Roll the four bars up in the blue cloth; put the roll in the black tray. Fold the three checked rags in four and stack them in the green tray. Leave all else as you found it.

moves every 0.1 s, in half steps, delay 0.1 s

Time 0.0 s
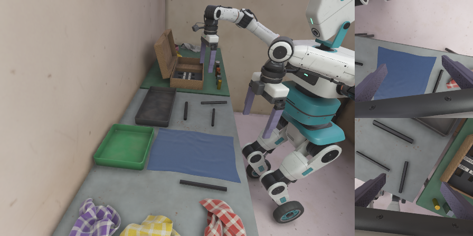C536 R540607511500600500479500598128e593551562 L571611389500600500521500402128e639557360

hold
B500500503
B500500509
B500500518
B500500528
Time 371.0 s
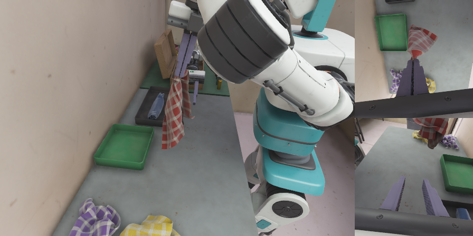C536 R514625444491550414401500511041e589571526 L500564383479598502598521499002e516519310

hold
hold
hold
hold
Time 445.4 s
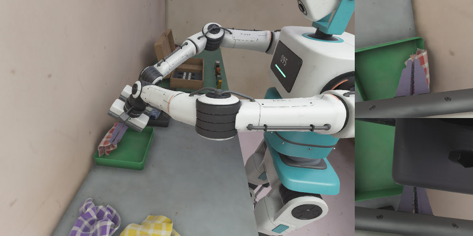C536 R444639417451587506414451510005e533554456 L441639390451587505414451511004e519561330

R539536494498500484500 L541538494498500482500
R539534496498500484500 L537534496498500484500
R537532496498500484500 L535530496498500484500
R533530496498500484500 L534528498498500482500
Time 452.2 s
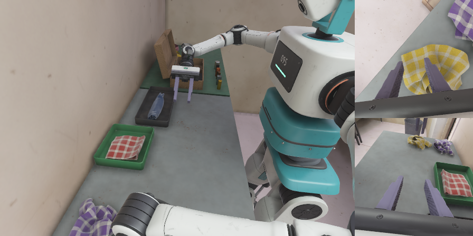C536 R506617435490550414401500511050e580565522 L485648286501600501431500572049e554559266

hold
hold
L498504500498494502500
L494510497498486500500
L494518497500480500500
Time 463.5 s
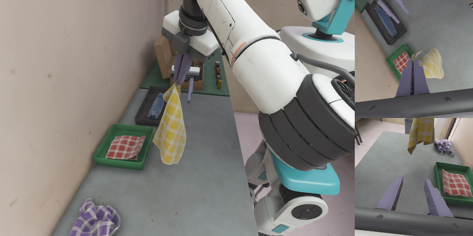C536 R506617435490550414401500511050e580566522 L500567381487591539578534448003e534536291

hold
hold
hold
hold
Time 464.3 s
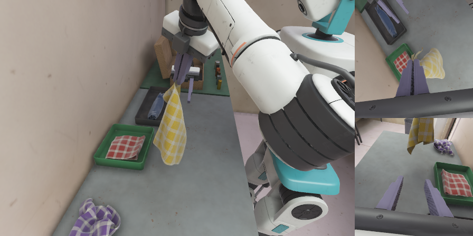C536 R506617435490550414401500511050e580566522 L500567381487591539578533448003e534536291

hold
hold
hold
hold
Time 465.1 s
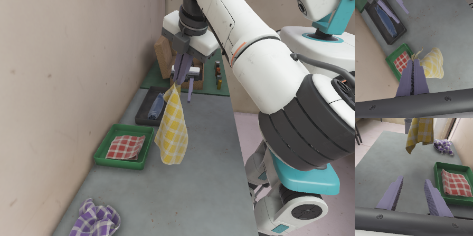C536 R506617435490550414401500511050e580566522 L500567381487591539578533448003e534536291

hold
hold
hold
hold
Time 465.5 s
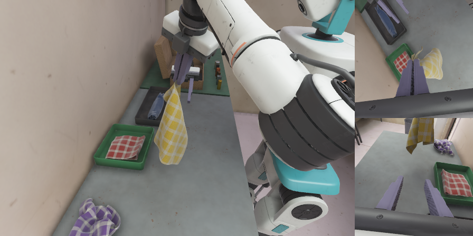C536 R506617435490550414401500511050e580566522 L500567381487591539578533448003e534536291

hold
hold
hold
hold
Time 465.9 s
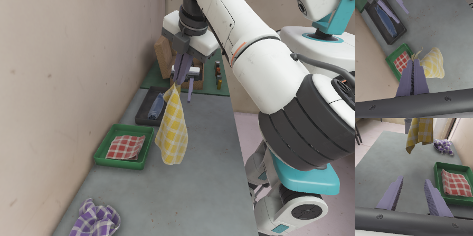C536 R506617435490550414401500511050e580566522 L500567381487591539578533448003e534536291

hold
hold
hold
hold
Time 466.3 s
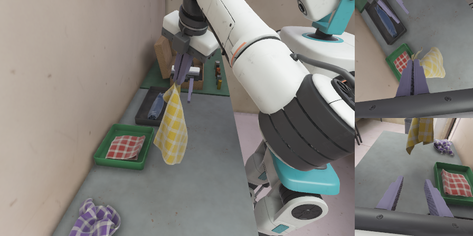C536 R506617435490550414401500511050e580566522 L500567381487591539578533448003e534536291

hold
hold
hold
hold
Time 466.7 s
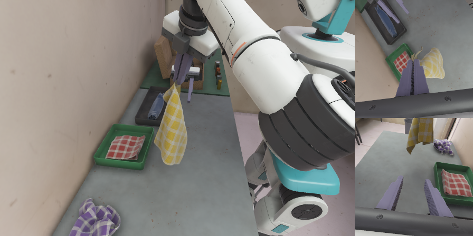C536 R506617435490550414401500511050e580566522 L500567381487591539578533448003e534536291

hold
hold
hold
hold
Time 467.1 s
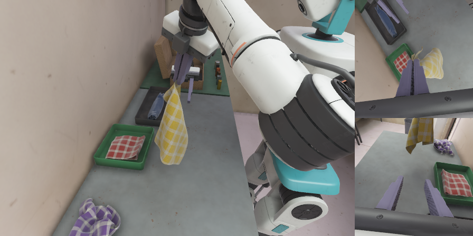C536 R506617435490550414401500511050e580566522 L500567381487591539578533448003e534536291

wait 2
R497498494500500500497 L500500500500498500500
R494494485500500500495 L500500500500494498500
R489490475 L498500500498486498500
R486488466 L498500500496480500500
R482484460500500500494 L500500500496476500500
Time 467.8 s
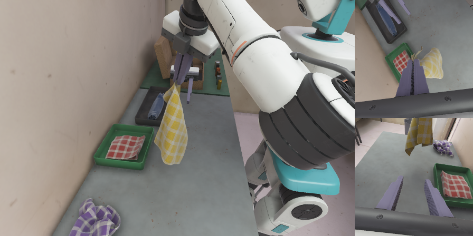C536 R505616432490550414401500511047e578566521 L500567381486592538581532452003e534535291

R479482453500500500494 L502500498498472498500
R475480449e458492477 L500500498498468498500
R475480449500500500497e460486477 L500500500498464500500
R475480449 L500498500498462500500
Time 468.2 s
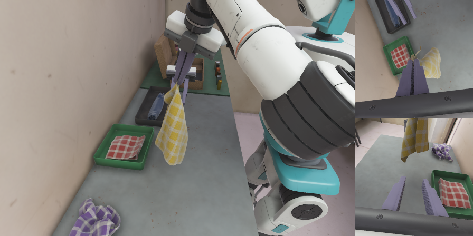C536 R500613422491550414401500511039e570565518 L500567381480593532590531469003e535532292

R477482451500500500497 L502500500498462500500
R479484457 L500500500500462502500
R484486464500500500497 L498500500502464502500
R489488473 L500498500502466502500
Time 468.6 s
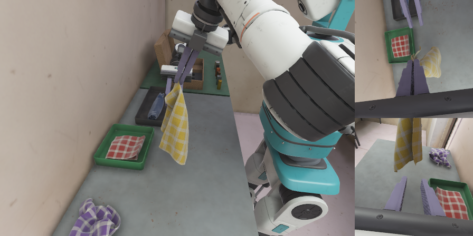C536 R495609412491550414401500511033e562563512 L500567381471593524595531496003e535528295

R492492483 L500500500502470502500
L500500500502474502500
R498500498 L500500500502478502500
L500500500502484502500
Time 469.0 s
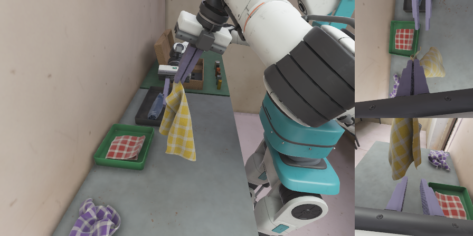C536 R493607408491550414401500511030e560563510 L500567381465592518593532518003e535525297

L500500500502490502500
L500500500
L500500500500498500500
hold
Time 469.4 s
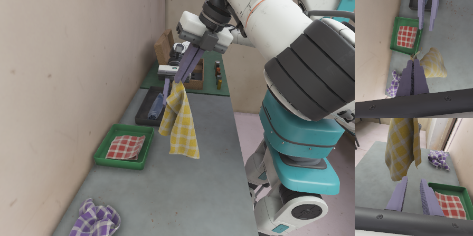C536 R493607408491550414401500511030e559563510 L500567381462591515591534526003e535524298

hold
hold
hold
hold
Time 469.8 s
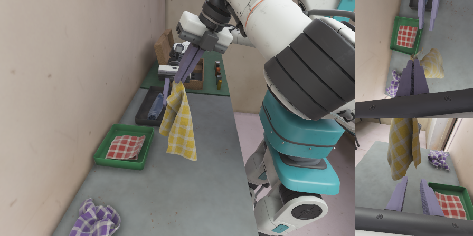C536 R493607408491550414401500511030e559563510 L500567381462591515590533527003e535524298

hold
hold
hold
hold
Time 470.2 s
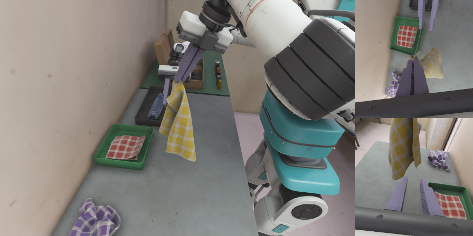C536 R493607408491550414401500511030e559563510 L500567381462591515590533526003e535524298

hold
hold
hold
hold
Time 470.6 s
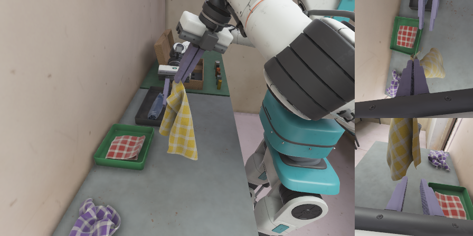C536 R493607408491550414401500511030e559563510 L500567381462591515590533526003e535524298

hold
hold
hold
R499502490
R498504478
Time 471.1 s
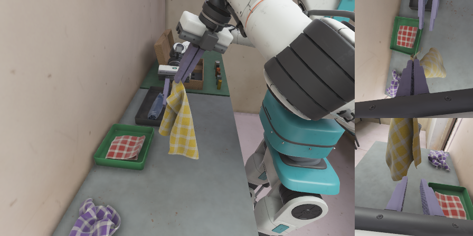C536 R493607408491550414401500511030e559563510 L500567381462591515590533526003e535524298

R496506463e480500482
R494508449500500500497e471496473
R491508441e467498468 Le504494500
R491510437e470502466
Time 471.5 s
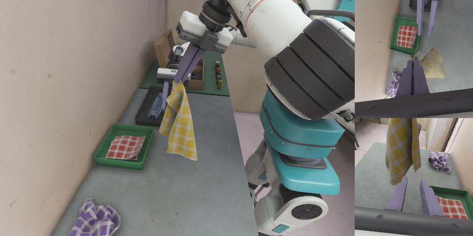C536 R493608400491550414401500510030e555563506 L500567381462591515590533526003e535524298

R493510439e470502464
R494508445e474500467
R495506457e483500476
R495504471e490500485
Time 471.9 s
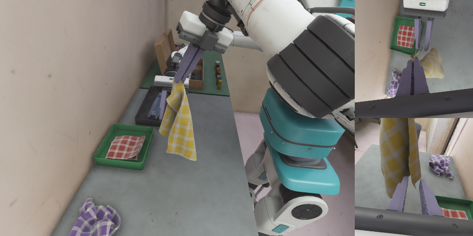C536 R491610387491550414401500510027e548563498 L500567381462591515590533526003e535523298

Re493498491
hold
R500498500
hold
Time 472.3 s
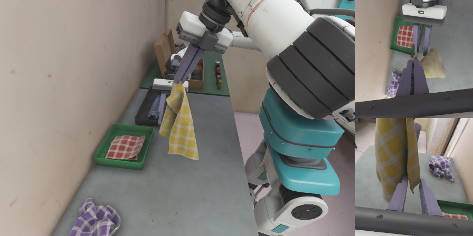C536 R490611383491550414401500511027e547563496 L500567381462591515590533526003e535523298

hold
hold
hold
hold
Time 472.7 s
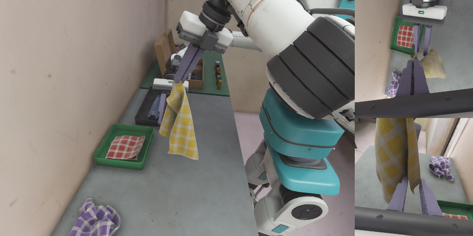C536 R490611383491550414401500511027e547563496 L500567381462591515590533526003e535523298

hold
hold
hold
R500500500494500501497
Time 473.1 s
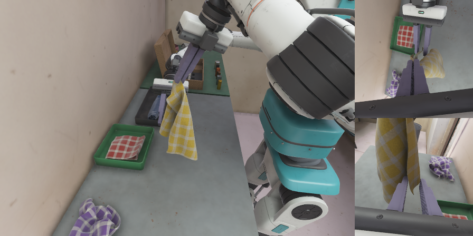C536 R490611383491550414401500511027e547563496 L500567381462591515590533526003e535523298

R500500500486500502494
R498500500478500502500
R498498500472500503500e525584507
R498498500469500505500e532600500
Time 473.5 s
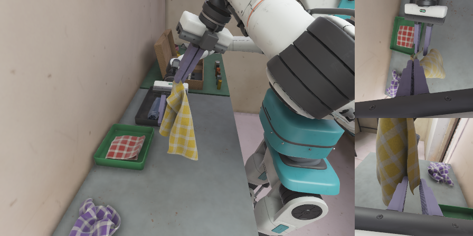C536 R490610383490539409401500511024e549570497 L500567381462591515590533526003e535523298

R498498502470500503495
R500498500473500503500
R498498500482502502492e521552490
R500498498490502501492
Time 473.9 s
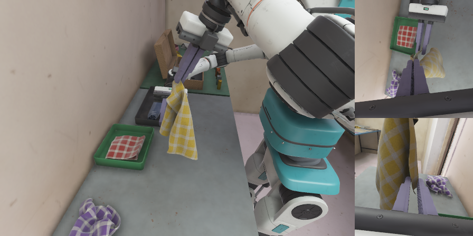C536 R490610383490520403401500511007e555588496 L500567381462591515590533526003e535523298

R500500498498500500495
hold
R500500498500500500500
hold
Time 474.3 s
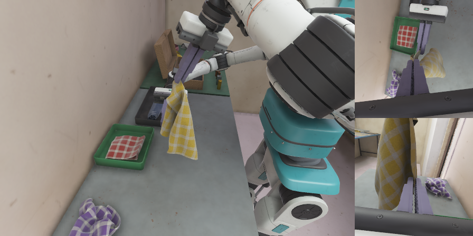C536 R490610383489518402401500511003e556591495 L500567381462591515590533526003e535523298

hold
hold
hold
hold
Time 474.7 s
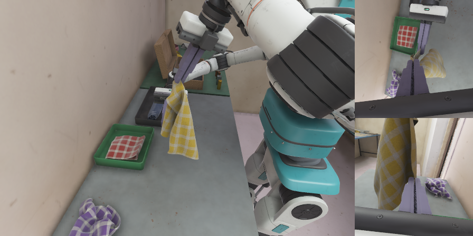C536 R490610383489517402401500511002e556592495 L500567381462591515590533526003e535523298

hold
hold
hold
hold
R500500504502500500500 L500500500500498500500
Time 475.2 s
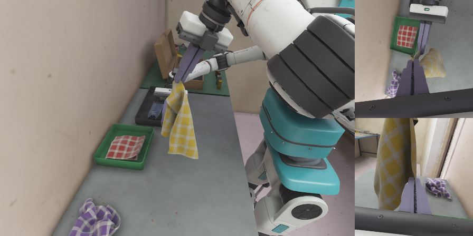C536 R490610383489517402401500511002e556592495 L500567381462591515590533526003e535523298

R501498508506500499500 L498502500502496500500
R505496513512500499500 L496502498504492498500
R504494519516500498500 L494504495506488499500
R505494525520500498500 L492504495506486497500
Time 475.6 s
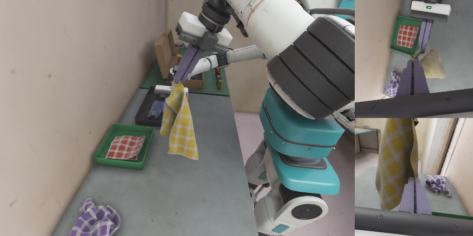C536 R491609385489524403401500511002e556589497 L499568380462591515589532531003e535523298

R507494527525498497500 L493506493506484497500
R509492531528498497500 L493506493508480497500
R508490533530500497500 L491508493510478497500
R510490533533500496500 L491508493512478497500
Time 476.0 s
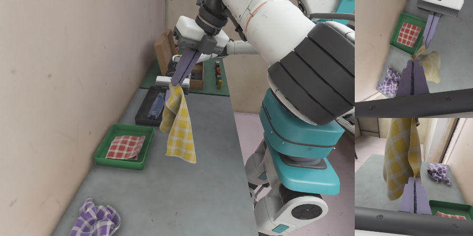C536 R492608391490541410401500511002e555577502 L497569379462591516585528545003e536524296

R508490533533500496500 L491508493512478497500
R508488533533500496500 L491510491510478497500
R509488531533498496500 L491510493511476495500
R507490527530498497500 L493508493511476495500
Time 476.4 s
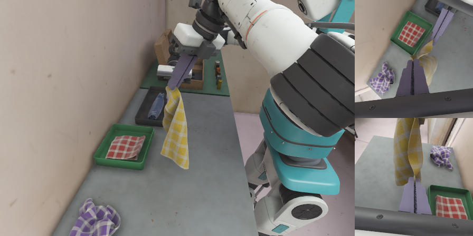C536 R494605399491562422401500511002e553563504 L495571377461591517577522560003e536526294

R506490523530500497500 L493508493511478495500
R506488521530500497500 L495512493513478495500
R504486519528500497500 L494514495513476495500
R504486519530500497500e485446472 L494516495515474496500
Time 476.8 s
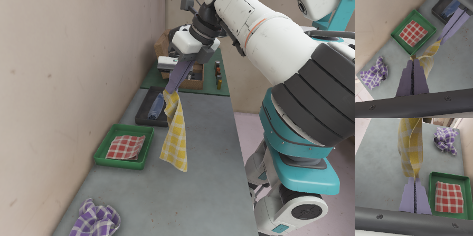C536 R495603404493578438401500511002e551552501 L494573376462590518565513575003e536528292

R504484519532500498500e486438466 L494520495517472494500
R504482519534500498500e486444462 L495522491517472492500
R504480519536502498500 L495524493519472492500
R504480519536502500500 L494524495519470492500e508512481
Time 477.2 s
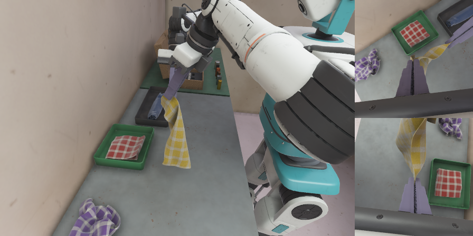C536 R496599408494591459401499511002e548540495 L493578375462590521549500587003e537531289

R504480517534500500500 L497524494517470492500
R502480516532500500500 L497520494517472492500
R502482514532502500500 L496522496517476492500
R503484512530502501500 L496520496513480493500
